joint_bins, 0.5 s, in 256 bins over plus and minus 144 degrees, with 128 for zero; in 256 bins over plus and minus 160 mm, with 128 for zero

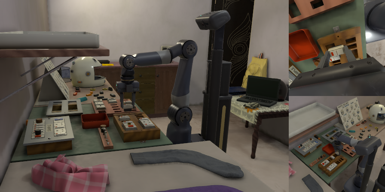R joints -8 2 93 0 86 -83, 368 45 83, 0 -1 -100, -100 -3 0, 47. Torso joints 309. Base. Camera 614 1330 462, -24 -94 -25, -97 25 1

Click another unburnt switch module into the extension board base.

116 134 121 128 128 140 89 128 128 128 128
